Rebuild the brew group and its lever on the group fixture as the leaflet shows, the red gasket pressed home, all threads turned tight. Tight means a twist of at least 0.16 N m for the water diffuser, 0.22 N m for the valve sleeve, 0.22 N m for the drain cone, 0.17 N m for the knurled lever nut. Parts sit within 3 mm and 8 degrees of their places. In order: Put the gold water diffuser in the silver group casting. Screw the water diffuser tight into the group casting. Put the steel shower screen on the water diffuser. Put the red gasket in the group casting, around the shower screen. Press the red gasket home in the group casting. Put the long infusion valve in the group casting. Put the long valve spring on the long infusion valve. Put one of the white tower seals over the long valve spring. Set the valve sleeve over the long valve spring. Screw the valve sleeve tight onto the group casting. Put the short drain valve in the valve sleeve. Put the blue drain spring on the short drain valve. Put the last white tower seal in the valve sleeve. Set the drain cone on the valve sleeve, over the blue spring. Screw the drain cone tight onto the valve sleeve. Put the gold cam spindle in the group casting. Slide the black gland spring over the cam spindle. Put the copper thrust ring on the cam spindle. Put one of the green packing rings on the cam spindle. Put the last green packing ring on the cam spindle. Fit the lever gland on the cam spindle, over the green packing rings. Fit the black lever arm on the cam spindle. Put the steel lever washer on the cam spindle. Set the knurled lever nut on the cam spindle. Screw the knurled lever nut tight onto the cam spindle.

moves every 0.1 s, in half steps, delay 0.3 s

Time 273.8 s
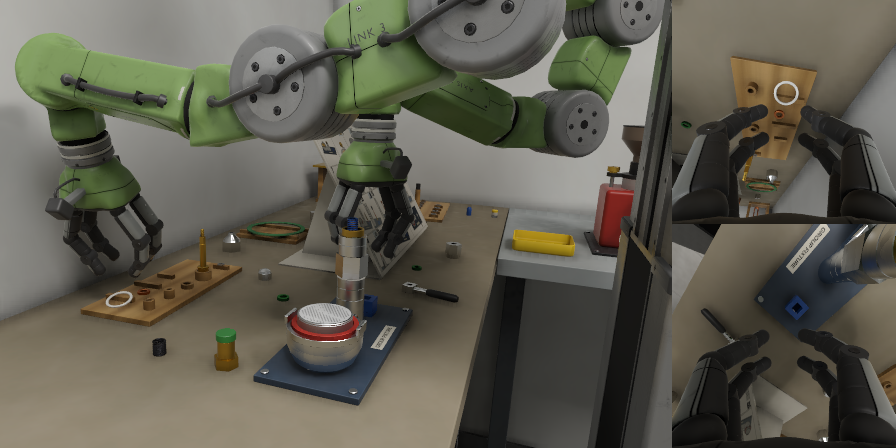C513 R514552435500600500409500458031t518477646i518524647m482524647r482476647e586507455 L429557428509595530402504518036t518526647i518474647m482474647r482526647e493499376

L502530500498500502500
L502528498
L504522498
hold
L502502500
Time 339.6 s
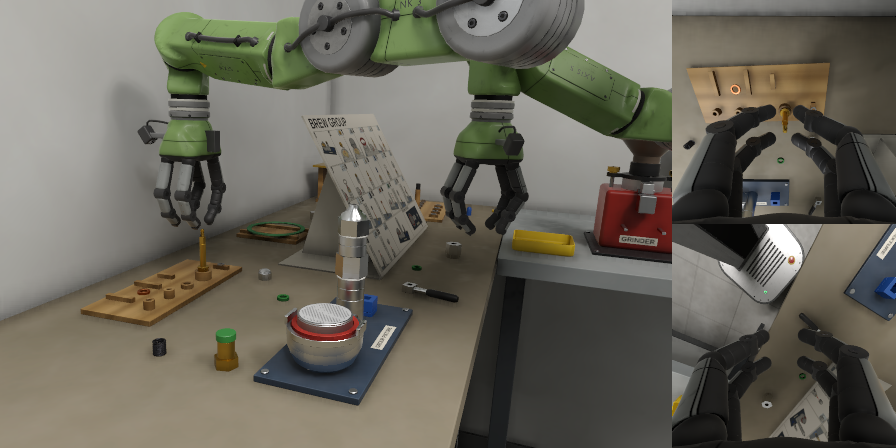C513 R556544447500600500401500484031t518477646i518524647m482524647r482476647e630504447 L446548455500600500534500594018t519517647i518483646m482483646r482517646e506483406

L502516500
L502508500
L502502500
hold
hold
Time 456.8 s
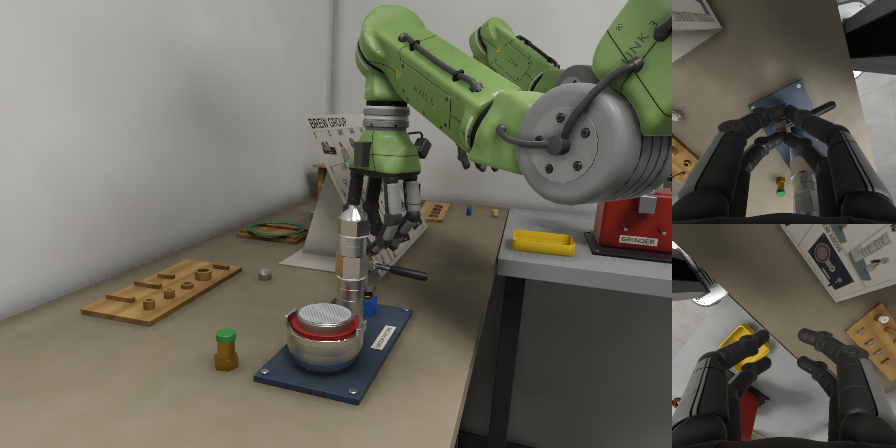C513 R580532540500600500452500588031t518477646i518524647m482524647r482476647e603497472 L517547427500600500567500426000t519506646i518493646m482492647r482507647e555509365

Lt500504501i500498500m500498500r500502500
Lt500504501
Lt500504501i500498500m500498500r500502500
Lt500504501
Lt500504500i500498500m500498500r500502500
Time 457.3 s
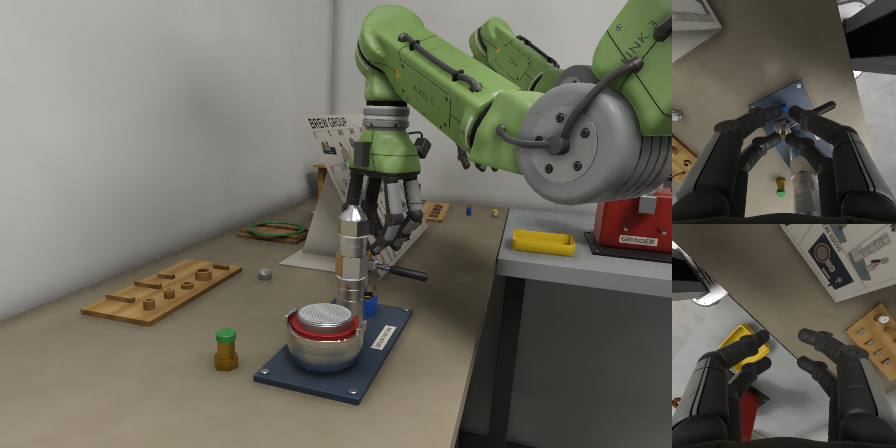C513 R580532540500600500452500588031t518477646i518524647m482524647r482476647e603497472 L517547427500600500567500426006t519512646i518490646m482489647r482510647e555509365

hold
Li500498500m500498500r500502500
Li500498500
Li500498500m500498500r500502500
L500494498i500497500
L500488498
Re500502500 L502486498i500497500m500498499r500502499e500484500
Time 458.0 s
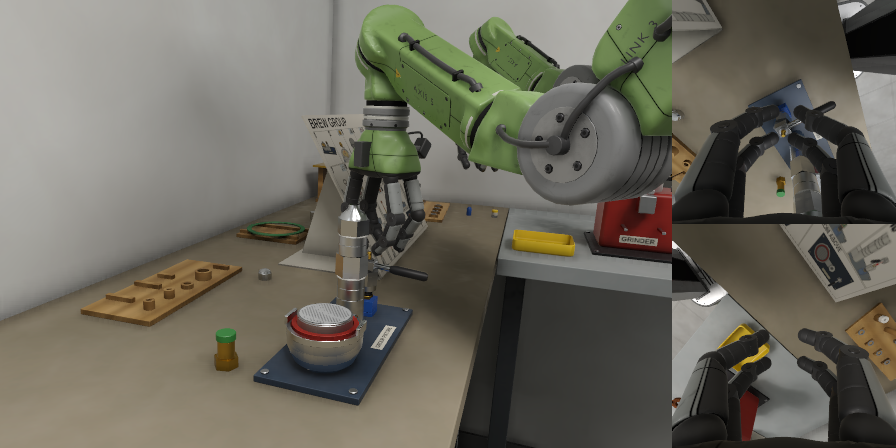C513 R580532540500600500452500588031t518477646i518524647m482524647r482476647e603497472 L517547427500600500567500426015t519518646i518487646m482486647r482513647e555509365

L502488498
Lm500498500r500502500
Lr500503500
hold
Lm500499500r500502500
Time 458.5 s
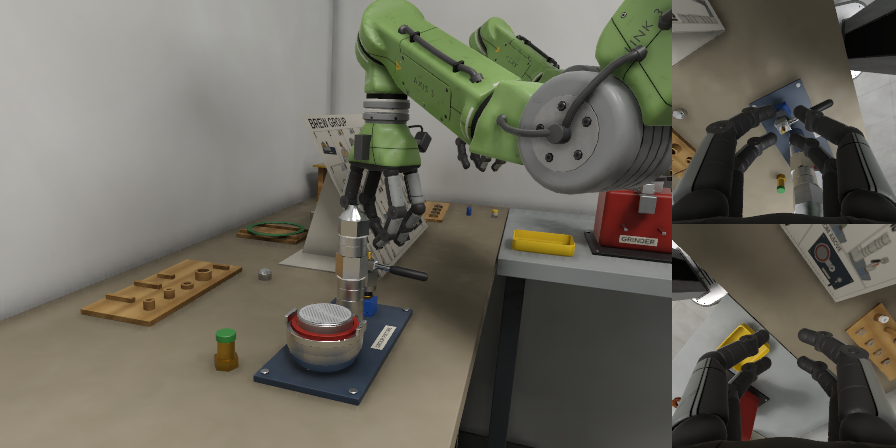C513 R580532540500600500452500588031t518477646i518524647m482524647r482476647e603497472 L517545427500600500567500426019t519518646i518483646m482484646r482515646e555507365

L502498498t500501501i500499501m500498501r500501501
Lt500513504i500487504m500486504r500513504
Lt500537505i500466505m500465505r500537505
Lt500548501i500456501m500456501r500545501
Lt500536497i500458496m500459496r500537497
Lt500520495m500474495r500525495
Lt500510496
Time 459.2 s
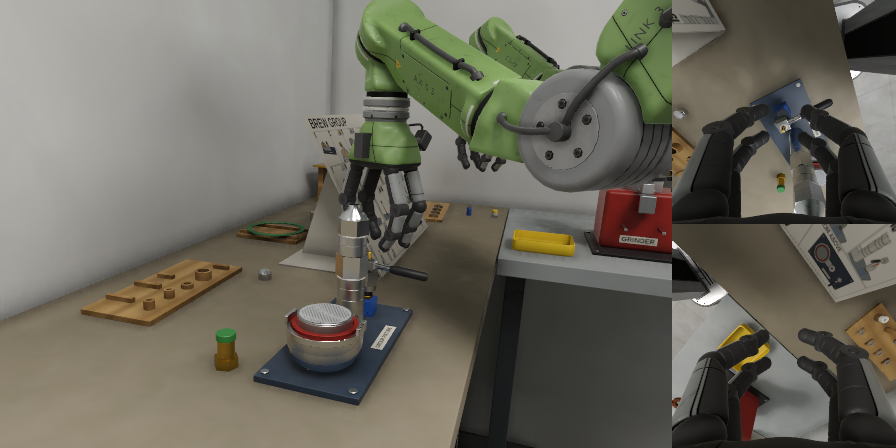C513 R580532540500600500452500588031t518477646i518524647m482524647r482476647e603497472 L517545427500600500567500426050t519534651i518468651m482468651r482532651e555507365

Lt500506498r500506498
hold
hold
L495494503500502500500t500495500i500502500m500503500r500498500
L488488509500504500500t500489500i500508500m500508500r500492500
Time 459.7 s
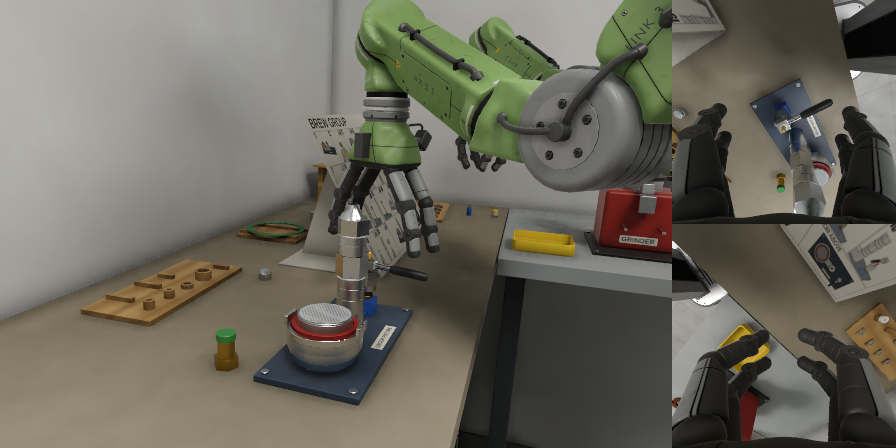C513 R580532540500600500452500588031t518477646i518524647m482524647r482476647e603497472 L517545427500600500567500426126t519574647i518427647m482426647r482573647e555507365

L484484512500508500500t500488500i500511500m500511500r500488500
L481482515500510502500t500490499i500510499m500510499r500489499
L474484520500514502500t500493500i500510499m500509499r500489499
L465486526500518500500t500494500i500511500m500510499r500489500
L461486529500520500500t500495500i500512500m500511500r500487500
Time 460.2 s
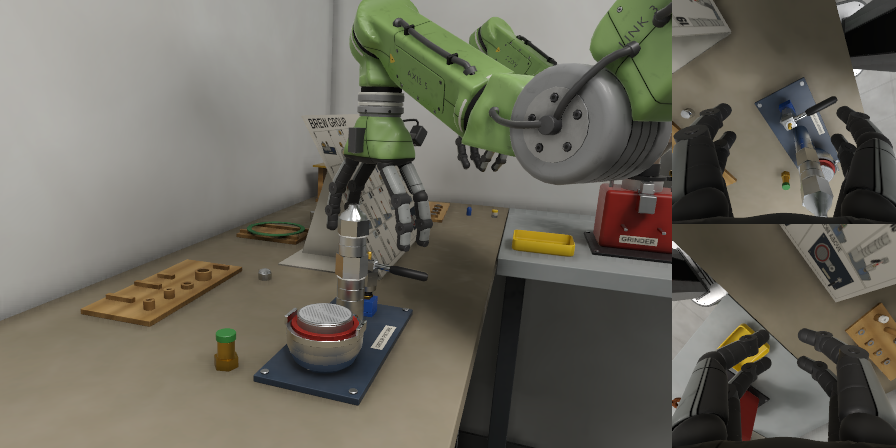C513 R580532540500600500452500588031t518477646i518524647m482524647r482476647e603497472 L515543429501600500565499424114t519565647i518435647m482435648r482565647e554505367

L461488529500522500500t500494500i500512500m500512500r500487500
L463492527502522502500t500493500i500512500m500512500r500488500
L463496525502522502500t500492500i500512500m500512500r500488500
L464500522500522502500t500491500i500512500m500512500r500488500
L466500522500524500500t500491500i500512500m500512500r500488500
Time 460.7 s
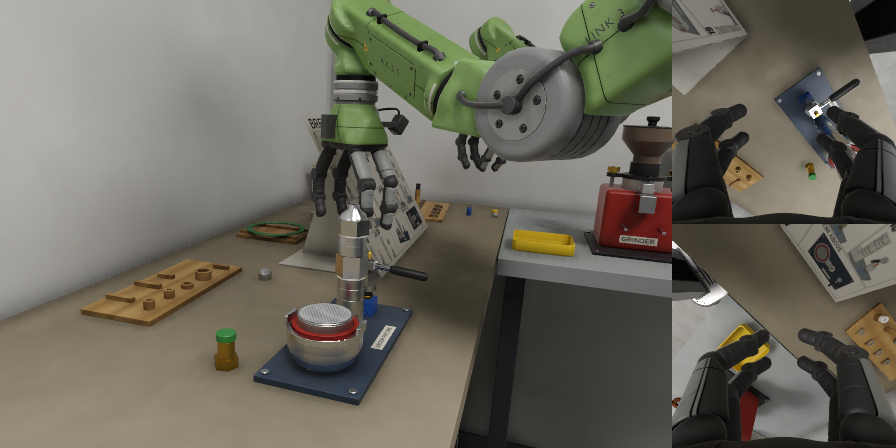C513 R580532540500600500452500588031t518477646i518524647m482524647r482476647e603497472 L506540436500600499552499415086t519554647i518452647m482451647r482547646e548501376

L466502522500524500500t500491500i500512500m500512500r500488500
L466504522502522502500t500490500i500510500m500511500r500495500
L468508520502522502500t500488500i500505500m500505500r500495500
L467508518500522502500t500488500i500503500m500504500r500497500
L469510517500522500500t500496499i500508498m500508498r500493498
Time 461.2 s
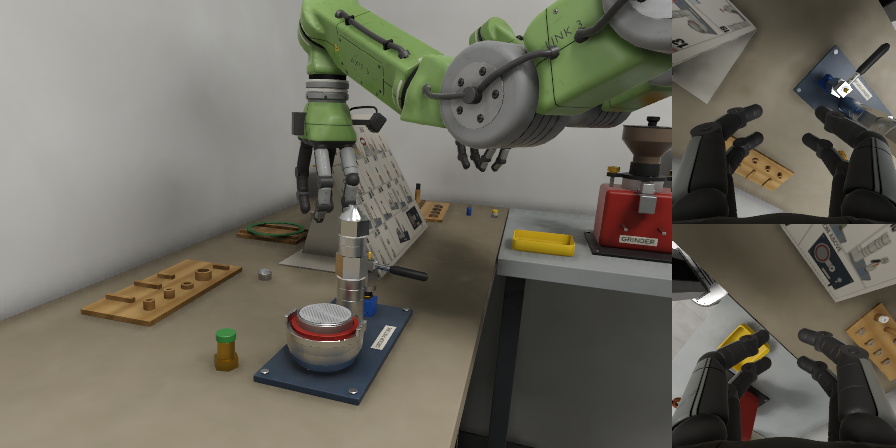C513 R580532540500600500452500588031t518477646i518524647m482524647r482476647e604497472 L497540442500600499533499406055t519541647i518470647m482469647r482529647e541500384

L469512519502522500500t500481494i500530488m500531488r500470488
L469514519502522502500t500496500i500499500m500499500r500500501
L469516517500522502500t500489498i500510497m500510497r500489497
L469518517500522502500t500506503i500485505m500485505r500515505
L469520517502524500500
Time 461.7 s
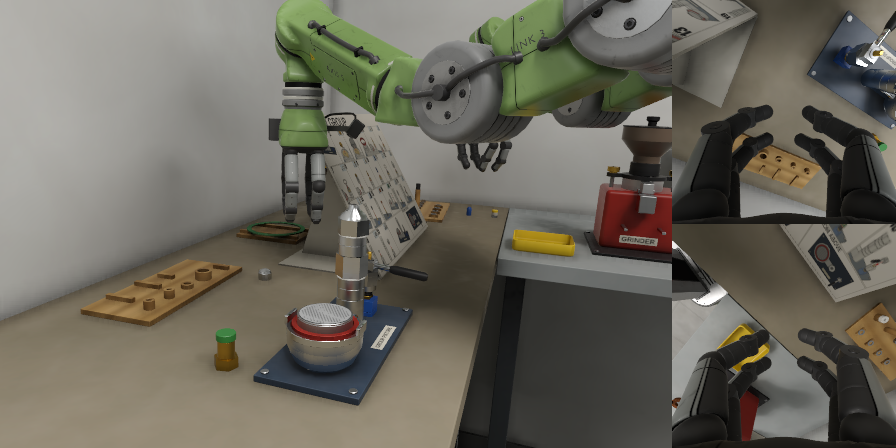C513 R580532540500600500452500588031t518477646i518524647m482524647r482476647e604497472 L488542448500600500514499401022t519524645i518486644m482486644r482515643e535499390

L469524519502524500500t500506502
L470524521502522502500i500495501m500495501
L470526523500522502500
L470528523500520502500
L469532525500520502500
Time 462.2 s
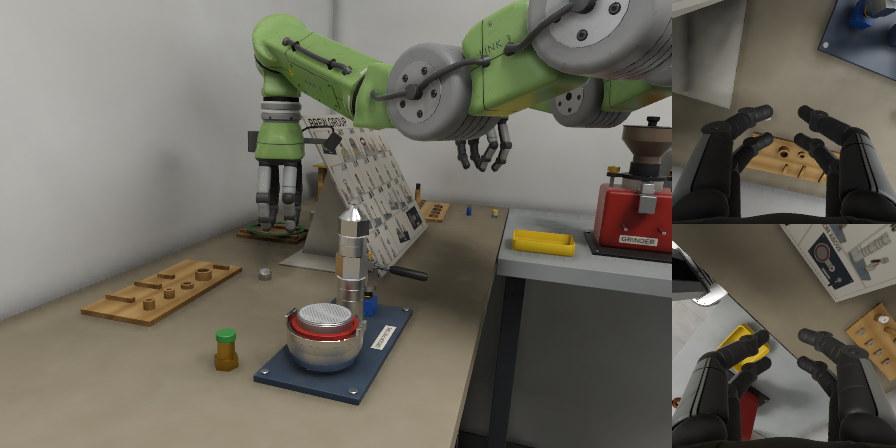C513 R580532540500600500452500588031t518477646i518524647m482524647r482476647e604497472 L480548454500600500493500400028t519523647i518479646m482479646r482522646e529499396

L471532527502518500500
L478528521502514500500
L486524511502510502500
L493524506
L497520503
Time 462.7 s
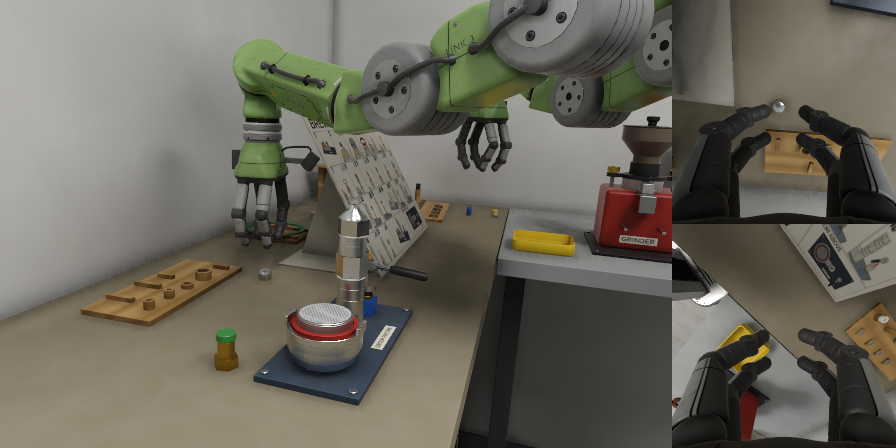C513 R580532540500600500452500588031t518477646i518524647m482524647r482476647e604497472 L472556461500600499475499403030t519524647i518477646m482477646r482523646e523498403

L500512500500502500500
hold
L500500498
hold
hold
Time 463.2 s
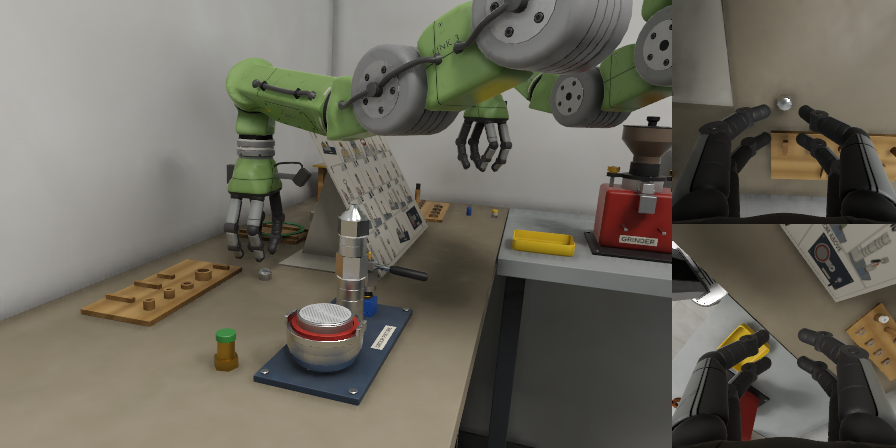C513 R580532540500600500452500588031t518477646i518524647m482524647r482476647e604497472 L470562463500600500470500404030t519524647i518477646m482477646r482523646e521499405

L502510498
L500522498
L499530496
L499532496
L502528498
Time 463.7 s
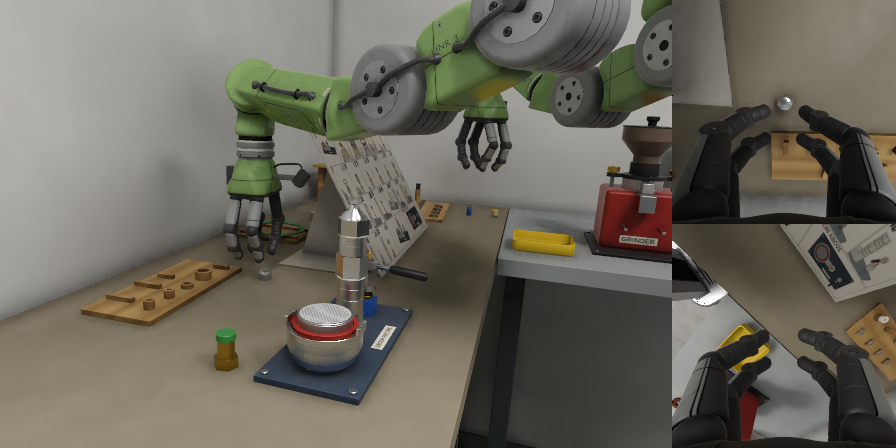C513 R580532540500600500452500588031t518477646i518524647m482524647r482476647e604497472 L469563463500600500470500405030t519524647i518477646m482477646r482523646e521499405

L502520498
L502510498
hold
hold
hold
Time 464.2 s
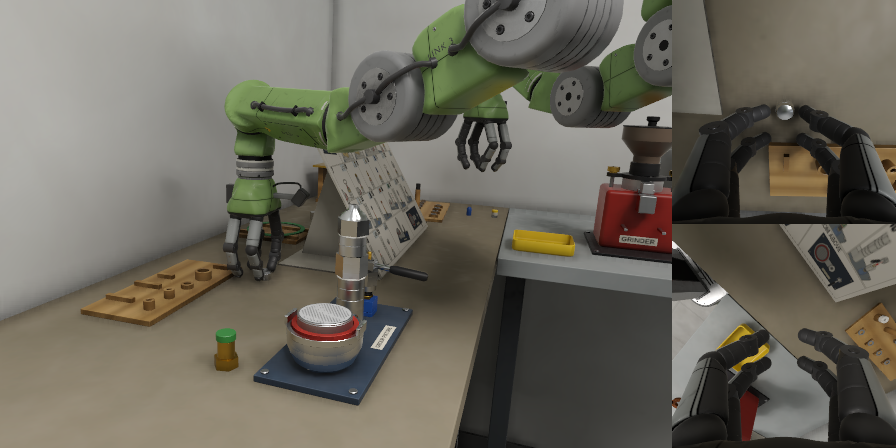C513 R580532540500600500452500588031t518477646i518524647m482524647r482476647e604497472 L469570463500600500470500405030t519524647i518477646m482477646r482523646e520501405

L502500498t500495500i500504500m500505500r500495500
hold
Lt500494500i500504500m500505500r500495500
Lt500495500i500504500m500505500r500495500
Lt500494500i500504500m500505500r500495500
Lt500499500i500500501m500505500r500495500
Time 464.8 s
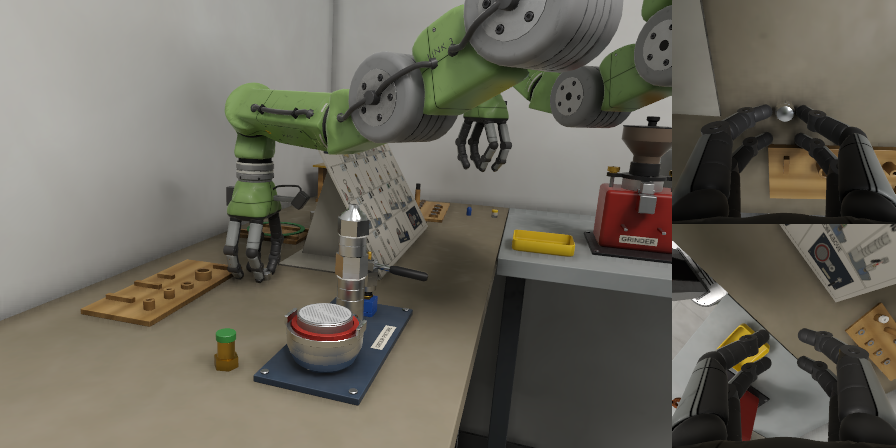C513 R580532540500600500452500588031t518477646i518524647m482524647r482476647e604497472 L469571463500600500470500405024t519520647i518479646m482480646r482520646e520501405

Lm500505500r500495500
Li500500499m500505500r500495500
Lm500505500r500495500
Lm500505500r500495500
Lm500505500r500495500
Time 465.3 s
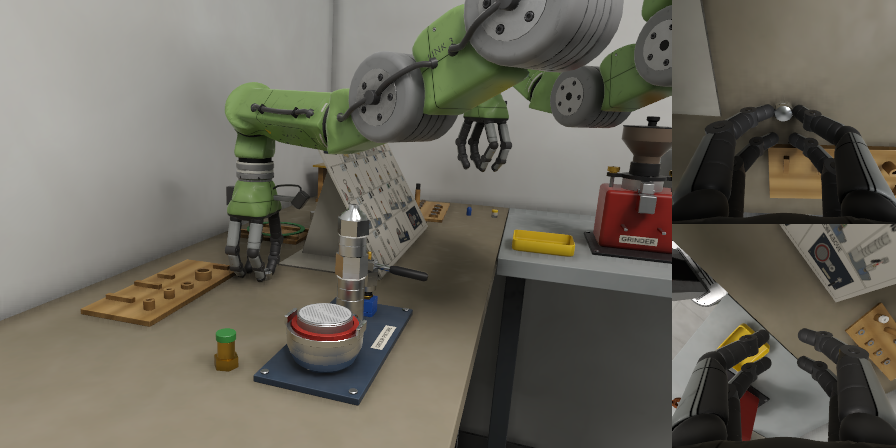C513 R580532540500600500452500588031t518477646i518524647m482524647r482476647e604497472 L469570463500600500470500405020t519517647i518481647m482487647r482513647e520501405

Lt500498499m500501500r500499500
Lt500493497i500508497m500507496r500493496
Lt500488495i500516494m500514492r500486492
Lt500486494i500520492m500518490r500482490
Lt500487495
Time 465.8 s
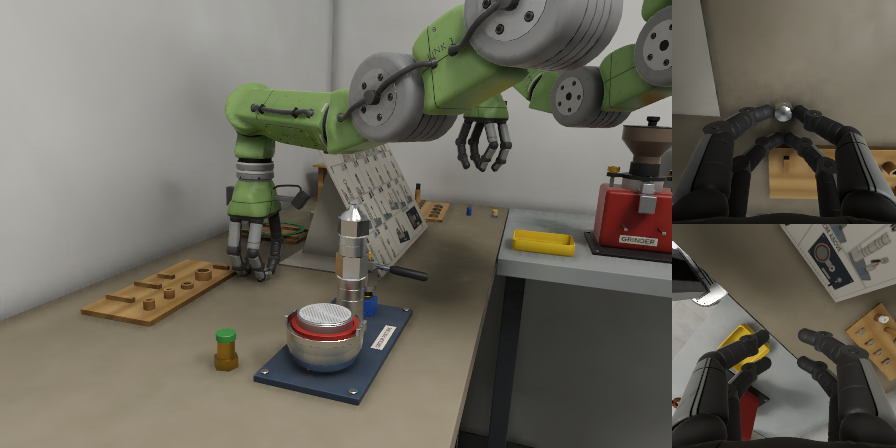C513 R580532540500600500452500588031t518477646i518524647m482524647r482476647e604497472 L469570463500600500470500405020t519517647i518480646m482493647r482507647e520501405

hold
hold
hold
L502492498
L502486498
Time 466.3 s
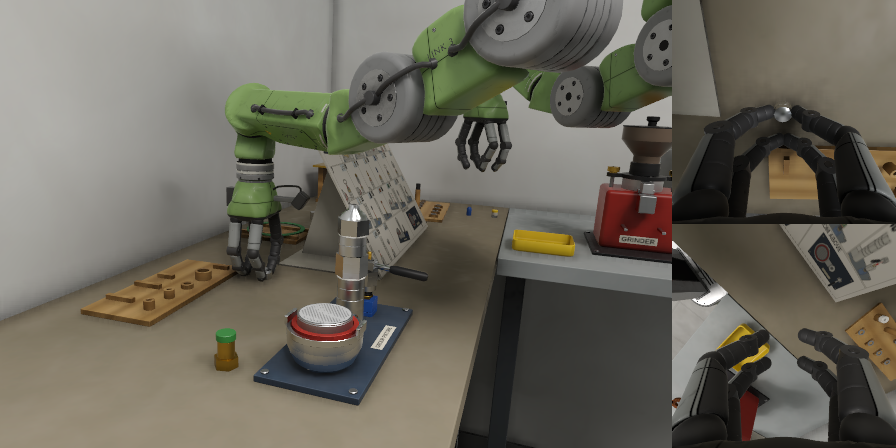C513 R580532540500600500452500588031t518477646i518524647m482524647r482476647e604497472 L469571463500600500470500405015t519514646i518482645m482495645r482505645e520501405

L500482498
L499480496
L501478496
L502480498
L500486500
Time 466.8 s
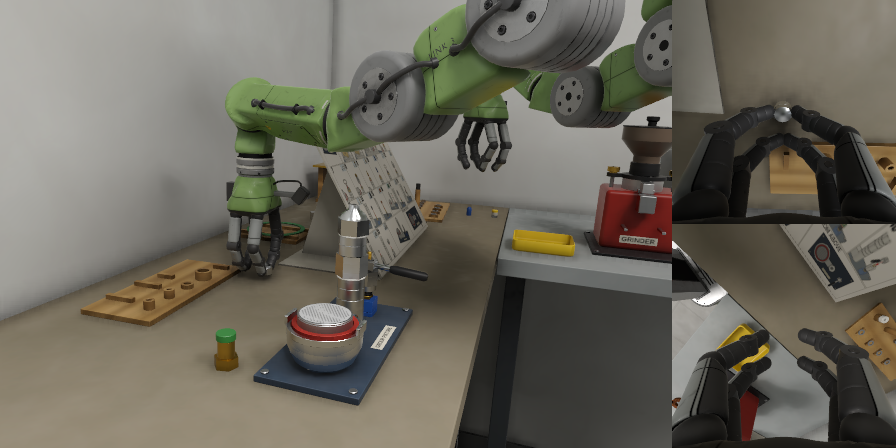C513 R580532540500600500452500588031t518477646i518524647m482524647r482476647e604497472 L469569463500600500470500405015t519514646i518482645m482495645r482505645e520500405

L500494498
hold
hold
L510486490500502500500
L520472479502508500500
L537460463502516500500
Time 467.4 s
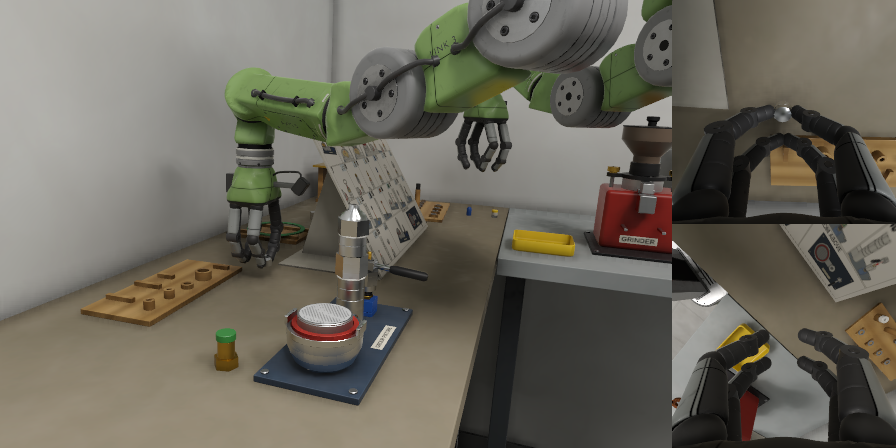C513 R580532540500600500452500588031t518477646i518524647m482524647r482476647e604497472 L469565463500600500470500405015t519514646i518482645m482495645r482505645e520500405

L554454447500524500500
L570456437500530500500
L576460436500536500500
L576462438498538500500
L574460438498538498500
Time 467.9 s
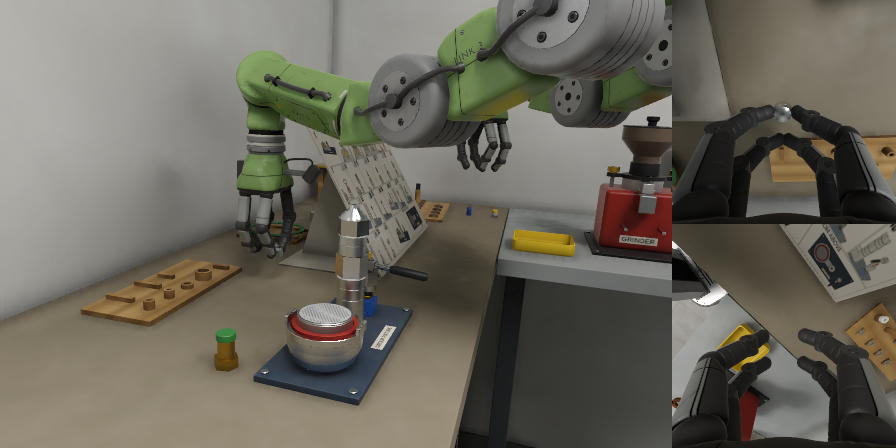C513 R580532540500600500452500588031t518477646i518524647m482524647r482476647e604497472 L476558457500600501460501408015t519514646i518482645m482495645r482505645e527502398

L574456436498538498500
L576456436500538498500
L575458434500534498500
Re500502500 L568466438498526498500e549472438
L547486455498516498500
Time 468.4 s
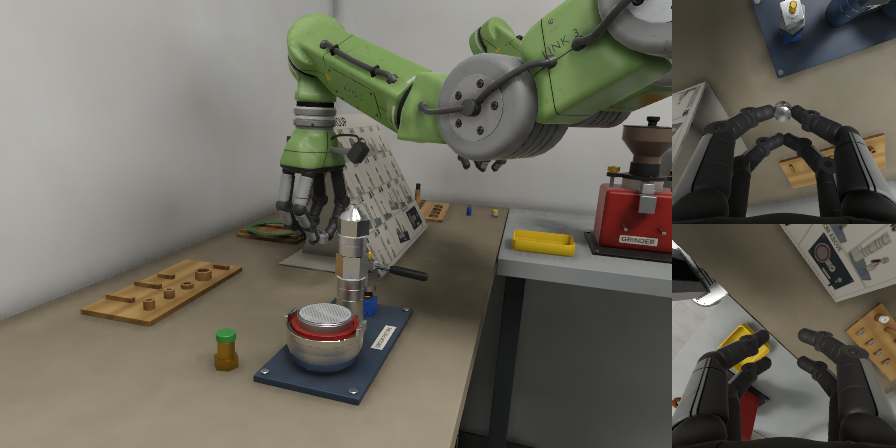C513 R580532540500600500452500588031t518477646i518524647m482524647r482476647e603497472 L495547441499600502433500425015t519514646i518482645m482495645r482505645e543502381

L527506475498508498500
L512514489
hold
L502500498
hold
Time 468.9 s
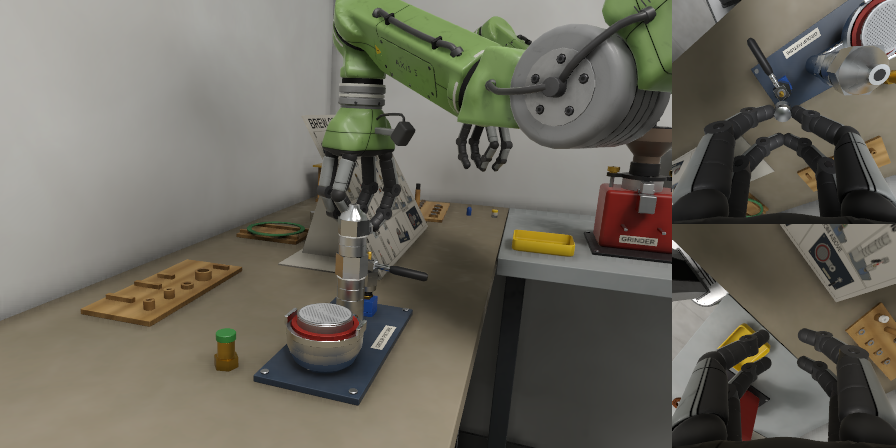C513 R580532540500600500452500588031t518477646i518524647m482524647r482476647e603497472 L509541428499600502420501440015t519514646i518482645m482495645r482505645e553498368

hold
hold
hold
hold
L503506495
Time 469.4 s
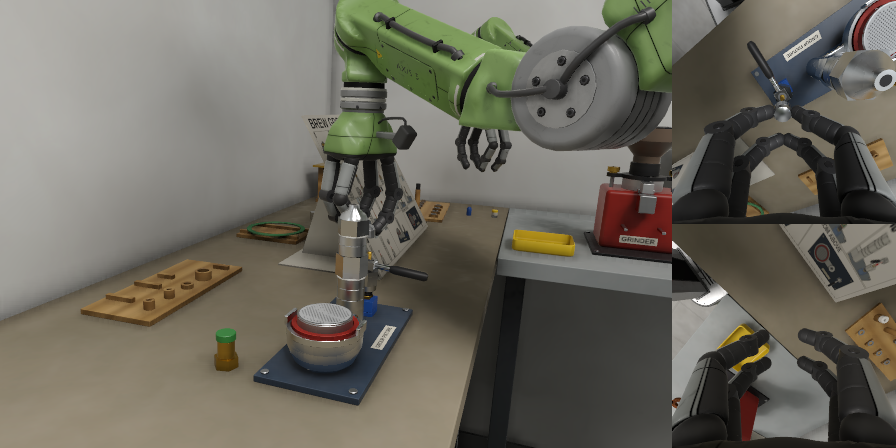C513 R580532540500600500452500588031t518477646i518524647m482524647r482476647e603497472 L509542428500600501420500440015t519514646i518482645m482495645r482505645e554499367

L506514492
L508518492
L506518492
L503516495
L502514498
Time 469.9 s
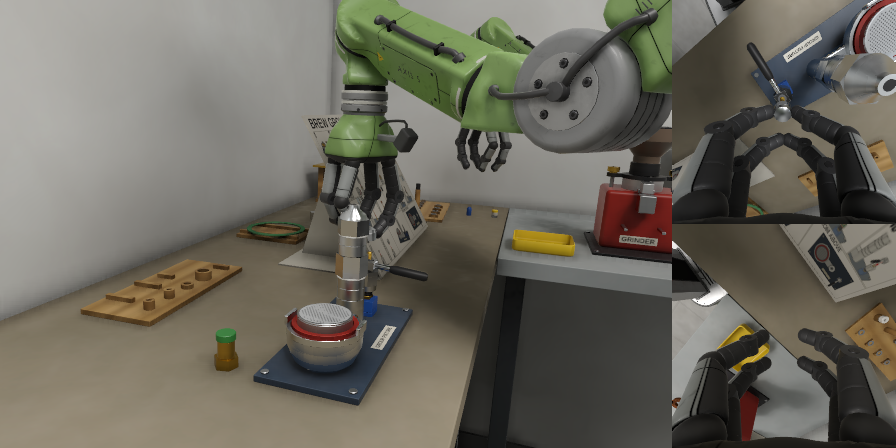C513 R580532540500600500452500588031t518477646i518524647m482524647r482476647e603497472 L510543428500600501420500440015t519514646i518482645m482495645r482505645e554499366

L502512498
L502510498
hold
hold
hold
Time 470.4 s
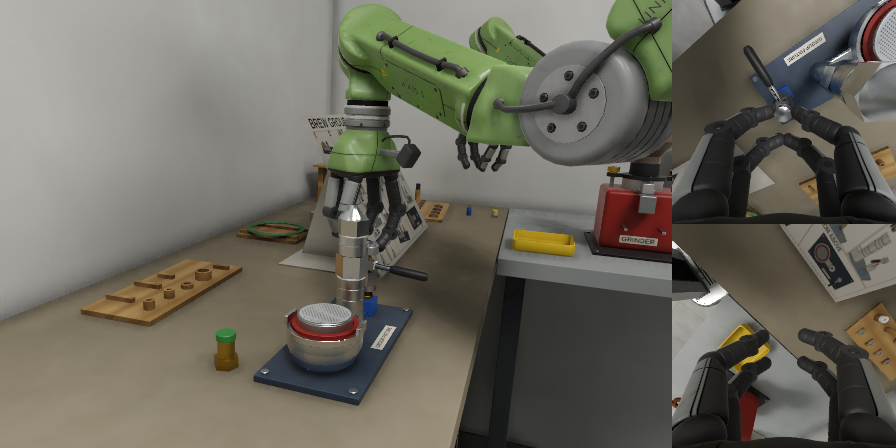C513 R580532540500600500452500588031t518477646i518524647m482524647r482476647e603497472 L511548427500600501420500440015t519514646i518482645m482495645r482505645e555501365

hold
L502500502500520500500t500483493i500525489m500523487r500477487
L505500505500542500500t500469482i500543472m500539469r500460469
L510498506498566500500t500457466i500556448m500550444r500449444
L513498503500584500500i500556447m500550443r500450443
L515498501500594500500t500457465m500551443r500450443
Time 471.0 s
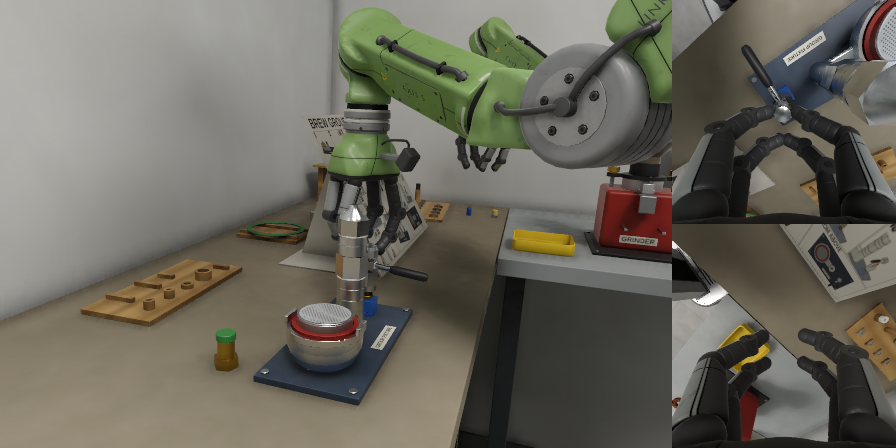C513 R580532540500600500452500588031t518477646i518524647m482524647r482476647e603497472 L511549427500600501417500444015t519514646i518483645m482495645r482505645e555502365

L516496498500596500500t500459467
L516496496500596500500r500450444
L517496494500596500500
L514496491500596500500e506498490
L512498489500596500500e506504490
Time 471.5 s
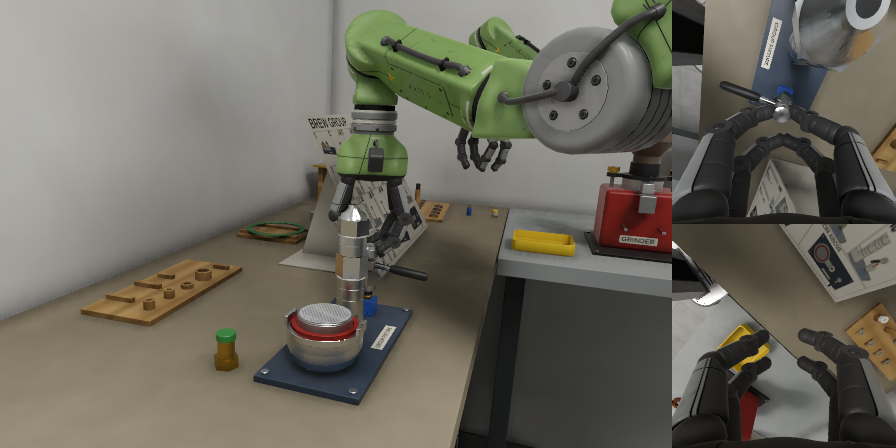C513 R580532540500600500452500588031t518477646i518524647m482524647r482476647e603497472 L514549428500600500401500512013t519512645i518483645m482495644r482504644e556499364

L509498486500596500500e506504490
Re500498500 L509498486500594500500e506504490
Re500496500 L507498486500578500500e505506493
L504498489500556500500
L501498494500530500500
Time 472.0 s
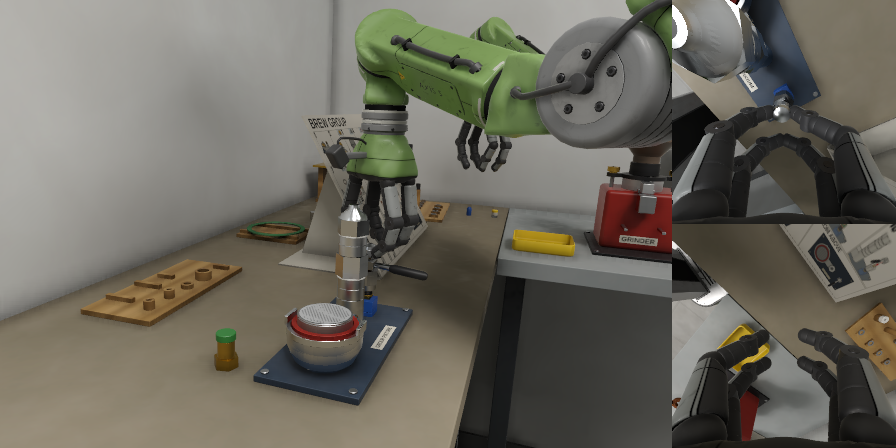C513 R580532540500600500452500588031t518477646i518524647m482524647r482476647e603497472 L517549427500600500444500583013t519512644i518483645m482495644r482504644e557498362

hold
hold
L502498498t499467478i500549463m500544461r500457461
Lt500488494i500520492m500519490r500482490
Lt500501500i500500501m500500501r500500501
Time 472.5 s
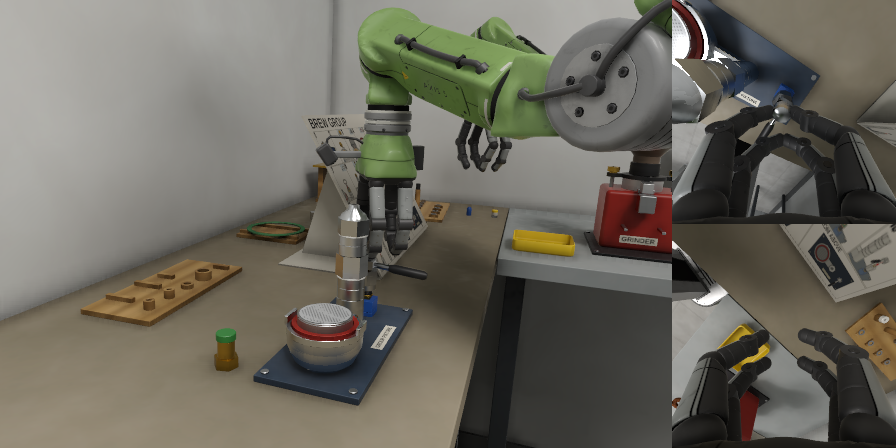C513 R580532540500600500452500588031t518477646i518524647m482524647r482476647e603497472 L518549425501600500484500599013t519511644i518483645m482496644r482504644e558498360

L502498498500494500500i500499500m500499500r500501500
L500498502500476500500t500501499i500499499m500499499
L499498504500454500500t500501499i500499499m500499499r500501499
L496498509500424500500t500505500i500495500m500494500r500506500
L492498512500398500500t500508501i500493501m500488501r500512501
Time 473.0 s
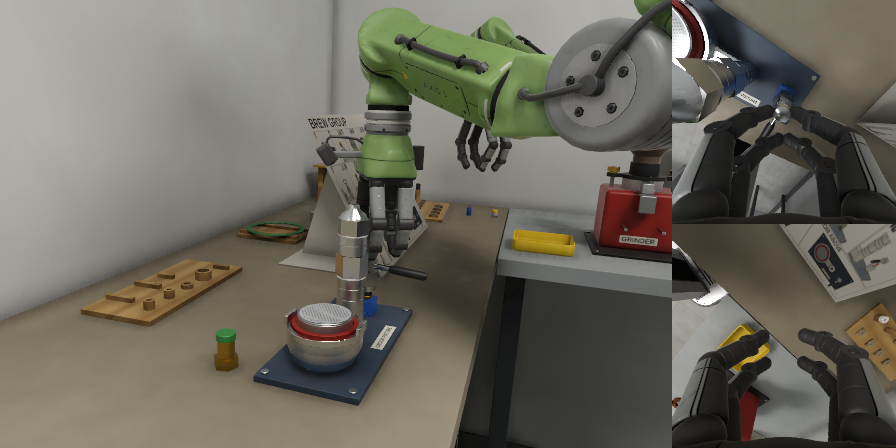C513 R580532540500600500452500588031t518477646i518524647m482524647r482476647e603497472 L518549425501600500484500599017t519514645i518481646m482494646r482506646e558498360

L490500510500386500500t500506502i500495501m500488501r500512501
L487500507500384500500t500502501i500499500r500509501
L485500505500384500500i500502501
L484498502500382500500t500499500i500504500
L483498498500384500500m500499500
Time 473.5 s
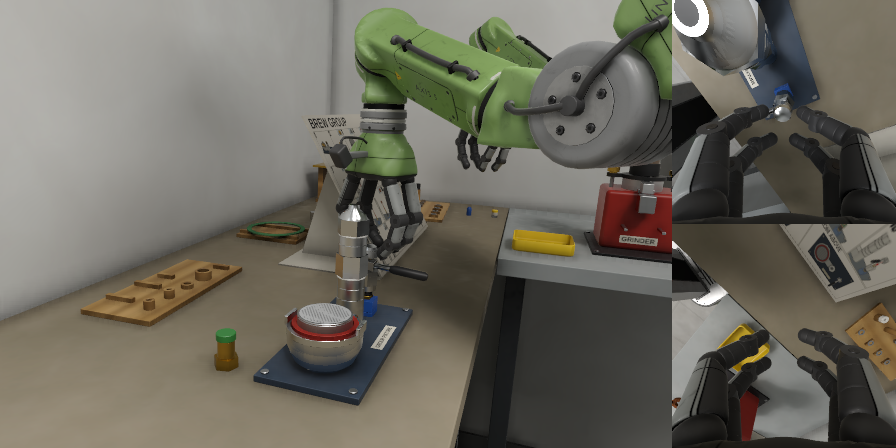C513 R580532540500600500452500588031t518477646i518524647m482524647r482476647e603497472 L516548428500600500423500564031t519522646i518475646m482483646r482516646e556502364

L485500495500386500500
L488500494500406500500i500501500r500501500
L492500494500432500500
L497498495500464500500
L499498496500486500500
